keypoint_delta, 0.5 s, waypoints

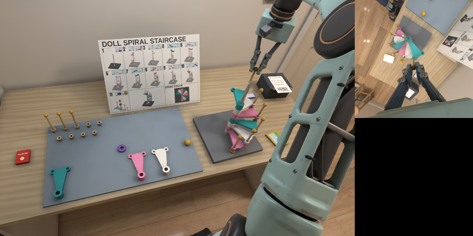R 326 469 638, 0 100 0, -90 0 44, 13. Base. Camera 770, 8 77 63, 99 -10 0

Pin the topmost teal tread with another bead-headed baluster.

R500526499496499502504499498 B500500500
